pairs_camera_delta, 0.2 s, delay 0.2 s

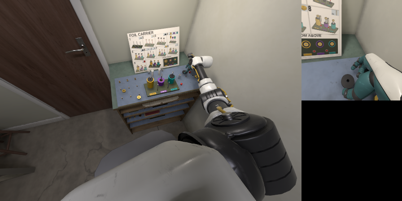R 299 -262 878, -36 37 85, 33 -80 49, 37, tips 15 11 124, 15 82 126, 7 43 74, -10 40 66, -22 40 60. Base. Camera 672, 0 -52 -86

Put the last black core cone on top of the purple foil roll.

position x=-1 y=+1 z=+2 rotation rx=+0.3 ry=+0.5 rz=+0.2 grip=+1 thumb thumb_x=+0 thumb_y=-1 thumb_z=+0 middle middle_x=+0 middle_y=+0 middle_z=-1 little little_x=+0 little_y=+0 little_z=+0 | base forward=+0 left=+0 turn_left=+0.0
